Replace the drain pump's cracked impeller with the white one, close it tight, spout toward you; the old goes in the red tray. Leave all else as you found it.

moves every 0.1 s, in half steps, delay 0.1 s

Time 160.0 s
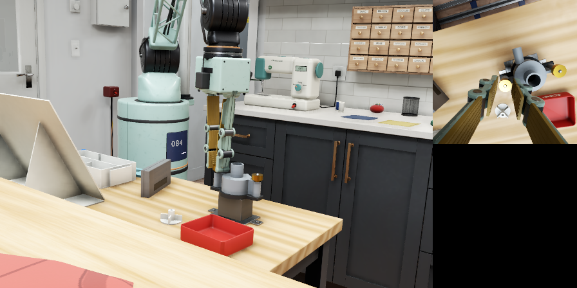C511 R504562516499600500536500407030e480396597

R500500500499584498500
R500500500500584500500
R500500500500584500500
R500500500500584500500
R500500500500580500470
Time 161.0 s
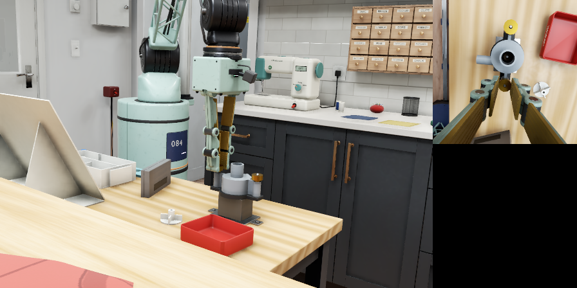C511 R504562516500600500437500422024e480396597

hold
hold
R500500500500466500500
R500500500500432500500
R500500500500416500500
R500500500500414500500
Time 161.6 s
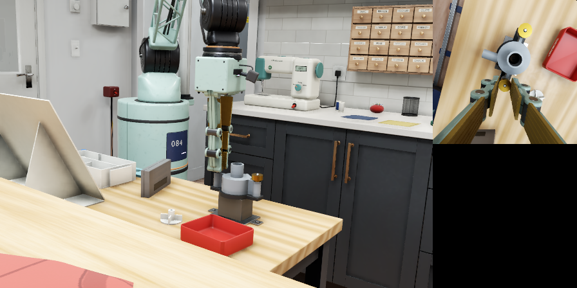C511 R504562516500600500473500404024e480395597

R500500500500416500500
R500500500500416500500
R500500500500416500500
R501500502500416500500
R501500502499416503500
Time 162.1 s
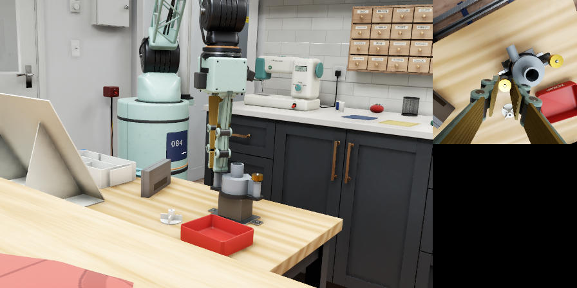C511 R504562516500600500548500412024e479395597

R501500502499414503500
R501500502500414500500
R500500500502416499500
R500500500501416502500
R500500500499416503500
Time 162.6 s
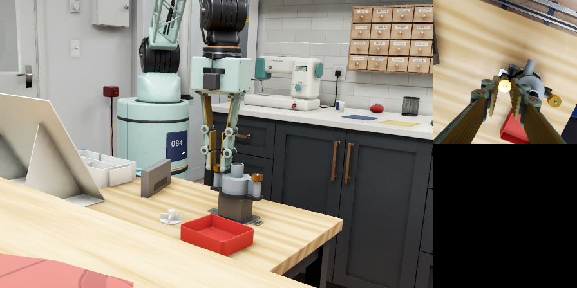C511 R505562516500600500596500471023e480395597

R500500500500416500500
R500500500500416500500
R500500500501414502500
R500500500501414502500
R500500500501416502500
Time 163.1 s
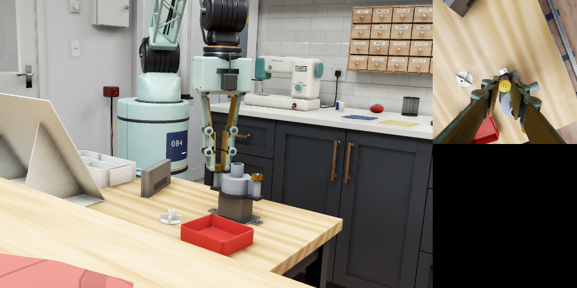C511 R505562516500600500588500547023e480396597

R500500500498416501500
R500500500500416500500
R500500500500416500500
R500500500500416500500
R500500500500416500500
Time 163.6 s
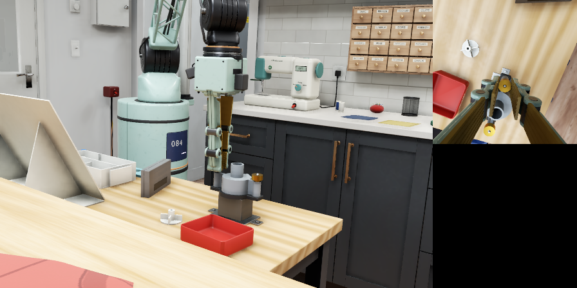C511 R504562516500600500530500595023e480395597

R500500500500416500500
R500500500498416501500
R501500502500414500500
R501500502500416500500
R500500500501416502500
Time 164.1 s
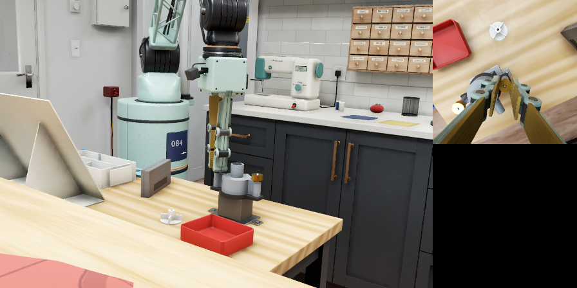C511 R504562516500600500455500589023e479395597

R501500502501414502500
R501500502500414500500
R501500502500416500500
R498500501500416500500
R499500503500416500500
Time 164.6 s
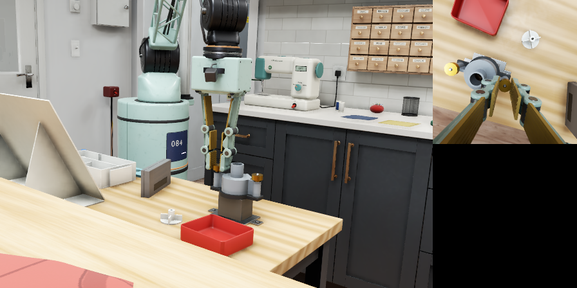C511 R505562516500600500405500531023e479395597

R501500502501420502510
R501500502501444502507
R499500503500472500500
hold
hold
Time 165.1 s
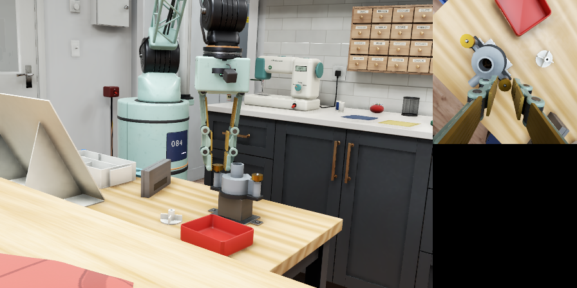C511 R505562516500600500401500489030e479395598

hold
hold
hold
R500500500500534500500
R500500500500568500500
R500500500500586500500
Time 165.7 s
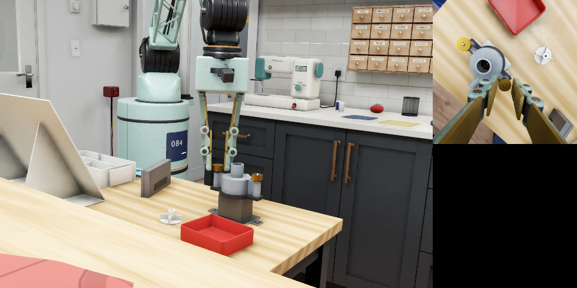C511 R504562516500600500401500513030e480395598

R500500500500586500500
R500500500500586500500
R502500499500584500500
R502500499500584500500
R500500500500584500500
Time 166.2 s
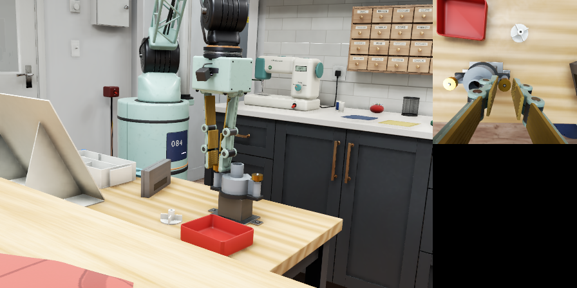C511 R505562516500600500439500579030e480395597

R500500500499586498500
R500500500499586498500
R500500500500584500500
R500500500500584500500
R500500500500584500500
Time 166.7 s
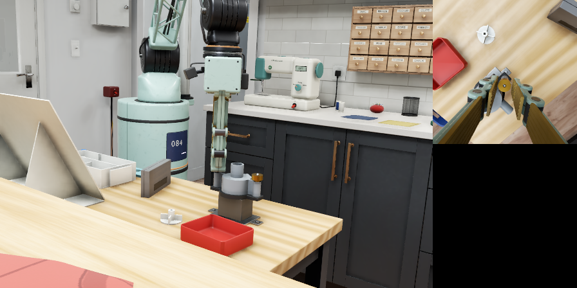C511 R505562516500600500512500599030e480395597

R500498500500586500500
R500500500500584500500
R500500500500584500500
R500500500500584500500
R500500500500584500500
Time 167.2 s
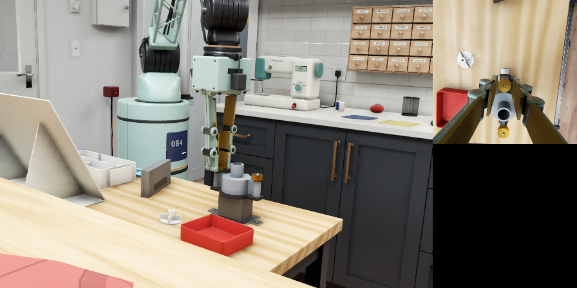C511 R505562516500600500579500562030e480395597

R500500500499584498500
R500500500499584498500
R500500500500584500500
R500500500500584500500
R500500500500584500500
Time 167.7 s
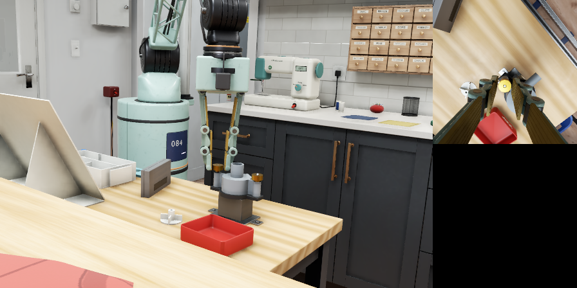C511 R505562516500600500599500489030e480395597

R500500500500586500500
R500502500500586500500
R500500500500584500500
R500498500499584498500
R500500500499584498500
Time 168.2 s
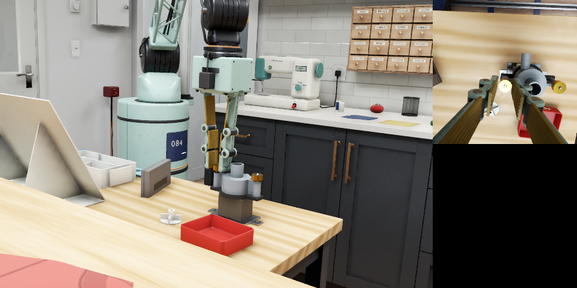C511 R505562516500600500563500422030e480395597

R500502500500584500500
R500500500500584500500
R500500500500584500500
R500500500500586500500
R500500500500584500500
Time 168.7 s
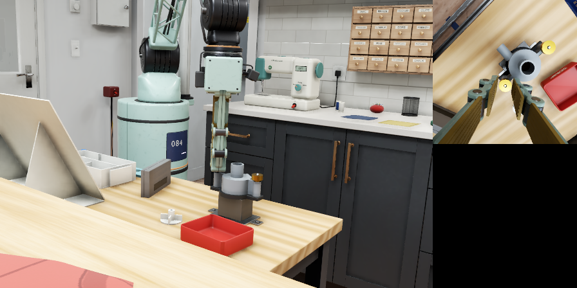C511 R505562516500600500490500401030e480395597

R500500500499584498500
R500498500499580498470
R500500500500556500500
R500500500500528500500
hold
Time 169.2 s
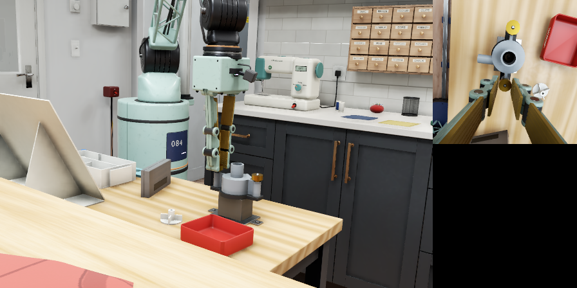C511 R504562516500600500437500422023e480395597

hold
hold
hold
R500500500500466500500
R500500500500432500500
R500500500500416500500
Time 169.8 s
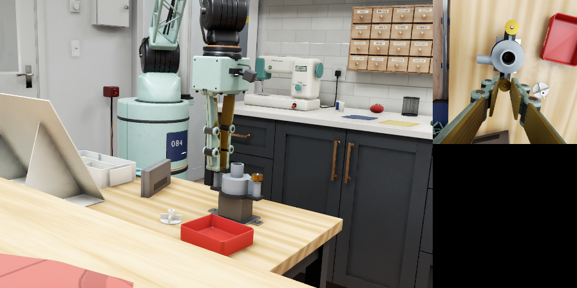C511 R504562516500600500451500413023e479395597

R500500500501416502500
R500500500501418502500
R500500500500418500500
R501500502500416500500
R501500502500416500500
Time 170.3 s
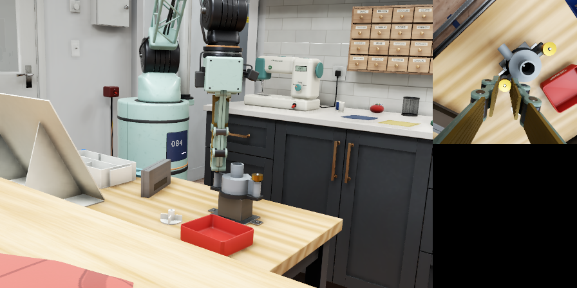C511 R504562516500600500525500403023e479395597

R501498502500416500500
R500498500500418500500
R501498502499418503500
R501498502501416502500
R501498502500416500500
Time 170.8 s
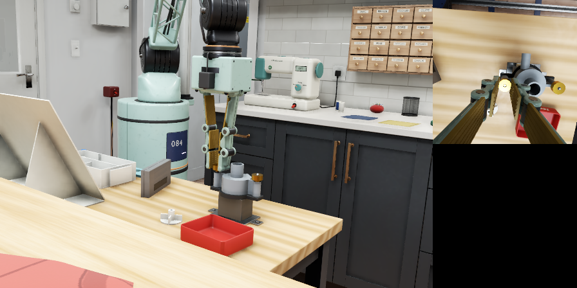C511 R505562516500600500585500447023e480395598

R498498501500416500500
R499498503501418502500
R501498502501418502500
R501498502501416502500
R499498503501416502500
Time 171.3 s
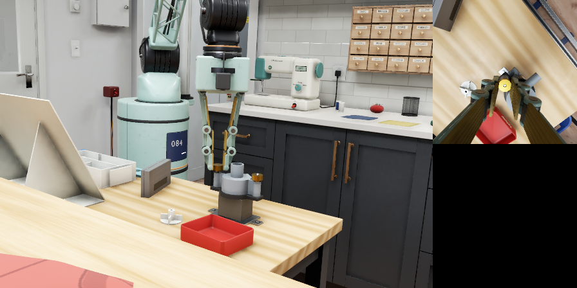C511 R505561516500600500598500521023e479395597

R498498501501416502500
R498498501501416502500
R499496503501416502500
R499496503499418503500
R499496503499418503500
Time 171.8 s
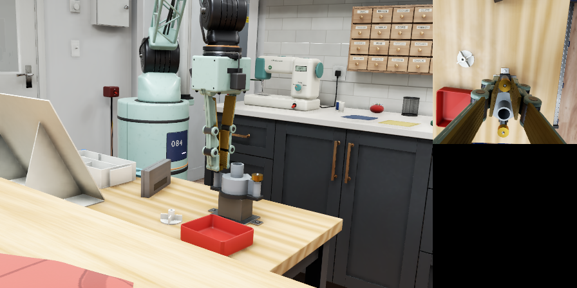C511 R505561516500600500556500583023e479395598

R498496501501416502500
R498496501501416502500
R498496501500418500500
R498496501500418500500
R498496501501416502500
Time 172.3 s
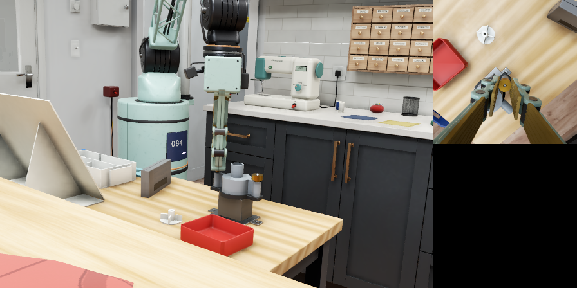C511 R505561516500600500483500599023e479395597

R498496501499416503500
R498496501498416501500
R500496500500420500500
R500498500501446502500
R500500500501476502500
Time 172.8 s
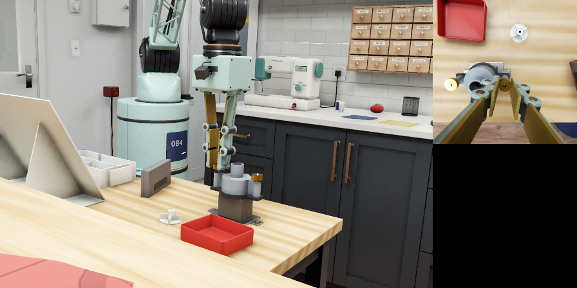C511 R504561516500600499424501565023e479395598

hold
hold
R500484500
R498468501500504500500
R490456506497520499500
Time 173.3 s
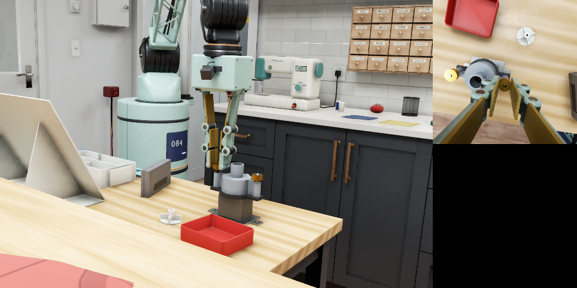C511 R505559516500600500418500557023e479393599

R481456514496538498500
R472476519499556498500
R470502521502568499500
R470524521503576498500
R472524519502576499500
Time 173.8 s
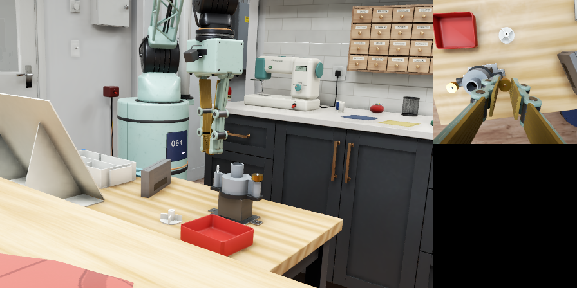C511 R499554520501600498451502587023e475387604

R475524517500576500500
R479528515500576500500
R479532515502576499500
R480532513502576499500
R482534513502576499500
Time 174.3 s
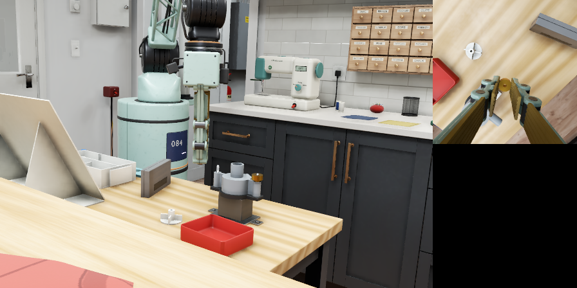C511 R493561524500600498519502598023e472389602

R486536511500576500500
R487536510500574500500
R488536507500574500500
R490538506499574498500
R493540507499574498500
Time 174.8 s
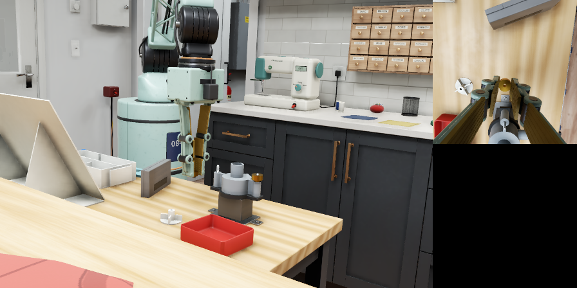C511 R489571527500600499578501563023e472393597

R494542506499574498500
R495546503502570499500
R497552502503552501500
R498550501503532501500
R498536501500514500500
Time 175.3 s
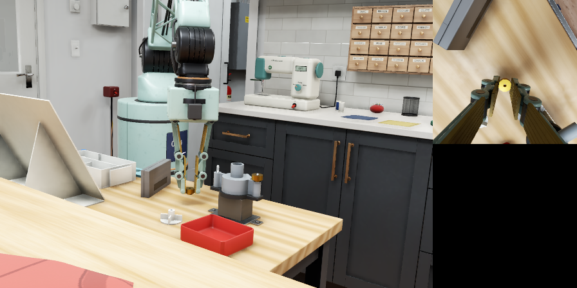C511 R488583528500600500599500510023e473401590

R498522501
R500508500
hold
R500500500
hold
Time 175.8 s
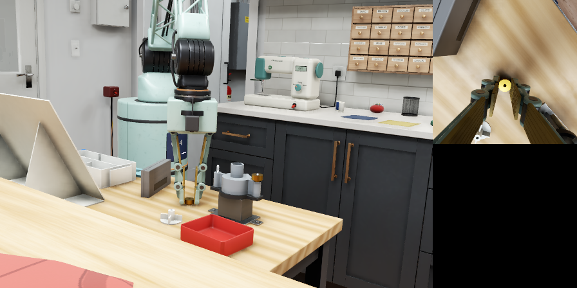C511 R487587528500600500600500507023e473403589

R500500500500500500513
R500500500
hold
hold
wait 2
R500478500500502500496
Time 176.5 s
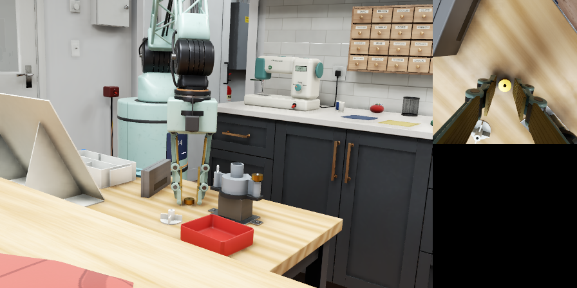C511 R487587528500600500600500507036e473403589

R500452500497504499500
R503424498497518499500
R509416495496536498500
R514418489499552498500
R519426489501562497500
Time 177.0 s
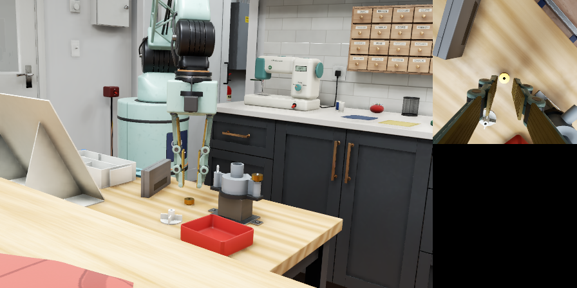C511 R488572527501600497599499489032e472391599

R525436480502568499500
R532442476502568499500
R539450472502566499500
R543456467501566497500
R550466462501566497500
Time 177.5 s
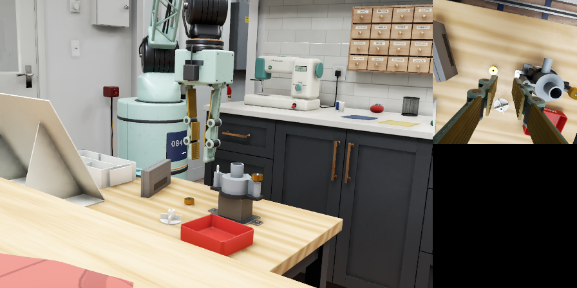C511 R496556522500600497575498434032e475387604

R554474462501566497500
R557482458501566497500
R557484458501564497500
R557488458501564497500
R558492457501564497500
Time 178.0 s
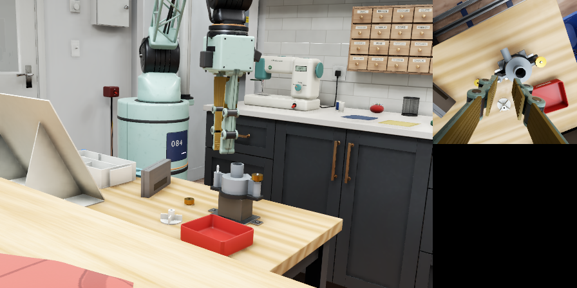C511 R510549511500600499524499403032e482393600

R561498453499562498500
R565506453499558498500
R556526461499540498500
R536538471499520498500
R518530487499506498500
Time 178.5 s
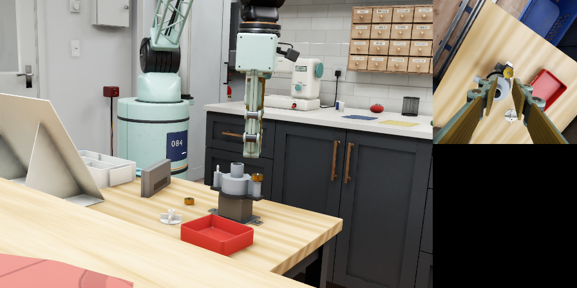C511 R525552501499600501477501403032e491405592

R507512496
hold
hold
R498524501
R499544503
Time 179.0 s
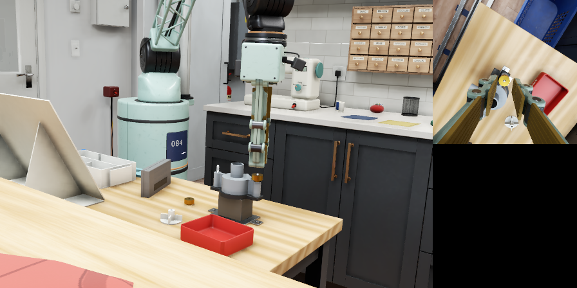C511 R527554499500600500476500403032e491406591

R501548502
R500532500
R500512500497500499500
hold
hold
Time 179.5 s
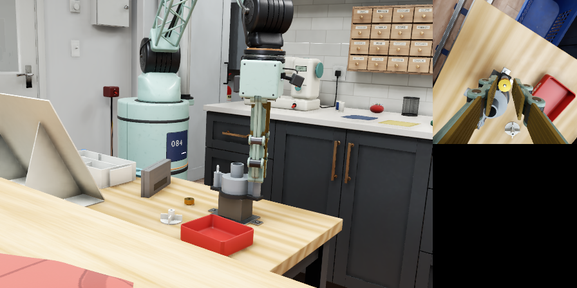C511 R527563500500600500476500403032e492410589

R500500500500500500468
hold
hold
hold
hold
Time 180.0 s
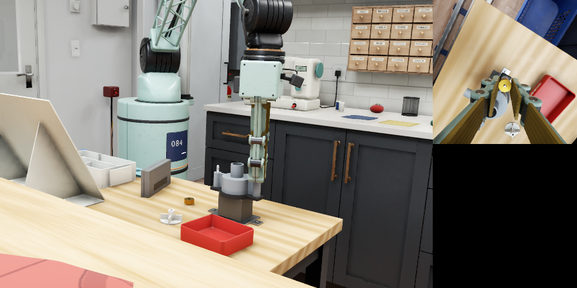C511 R527563500500600500476500403023e492410589

hold
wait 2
R500498500500466500500
R500498500500430500500
R500498500500414500500
R500498500500416500500
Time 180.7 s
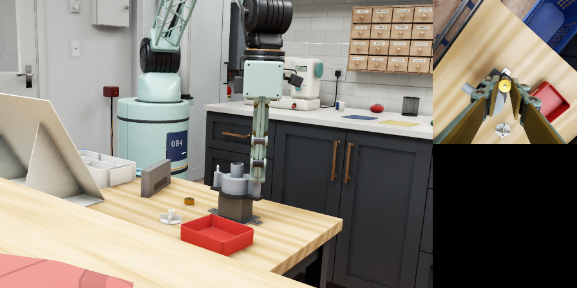C511 R527563500500600500508500400023e492409589

R500498500501416502500
R500498500499414503500
R500498500498414501500
R500498500500416500500
R500498500501416502500
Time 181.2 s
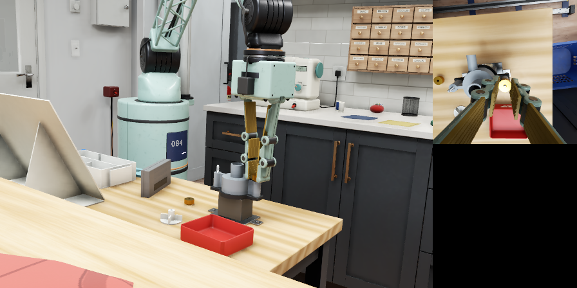C511 R527563500500600499576500435023e492409589

R500498500501414502500
R500498500501414502500
R500498500501414502500
R500498500498416501500
R498498501498416501500
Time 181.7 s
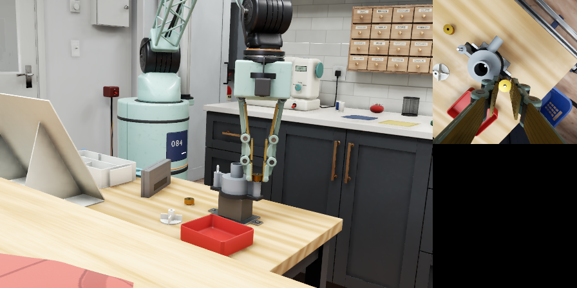C511 R527563500500600500600500508023e492409589

R498498501499416503500
R500498500501414502500
R500498500499414503500
R498498501499414503500
R498498501499414503500
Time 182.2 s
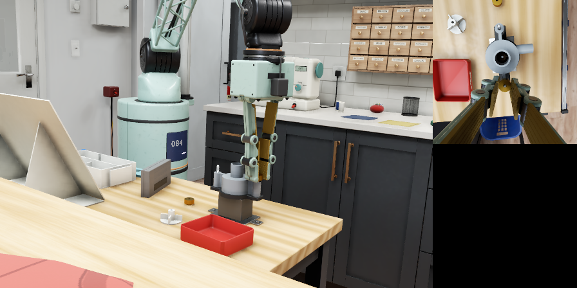C511 R527563500500600500566500575023e492410589

R498498501499416503500
R498498501499416503500
R498498501498414501500
R498498501498414501500
R497498499499416503500
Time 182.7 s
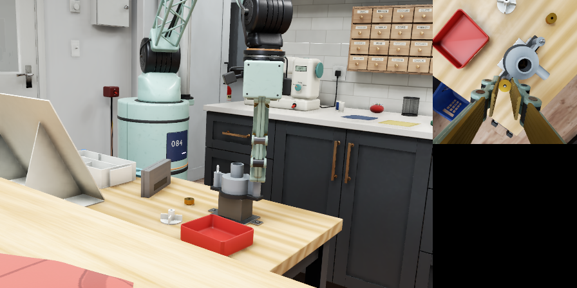C511 R527563500501600500493500600023e492409589

R497498499499416503500
R499498498498414501500
R499498498498414501500
R499498498498414501500
R499498498498416501500
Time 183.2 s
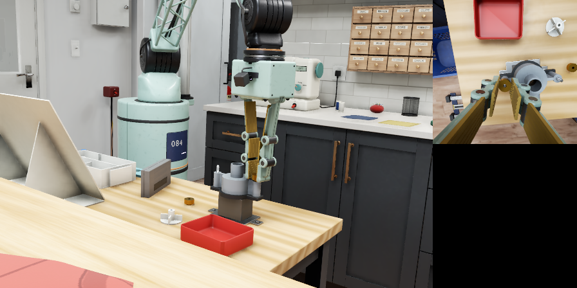C511 R527563500500600500425500566023e492410589

R499498498498416501500
R499498498498416501500
R499498498498414501500
R499498498498430501510
R499498498498460501507
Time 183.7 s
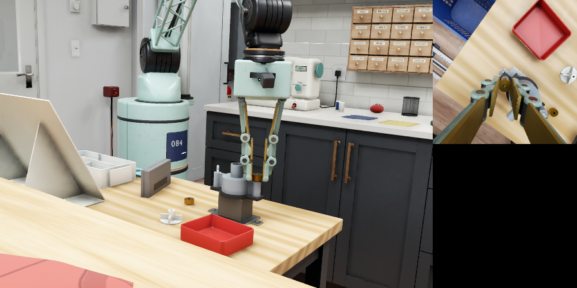C511 R527563500501600500400501494023e492410589

R499498498498484501500
hold
hold
hold
hold
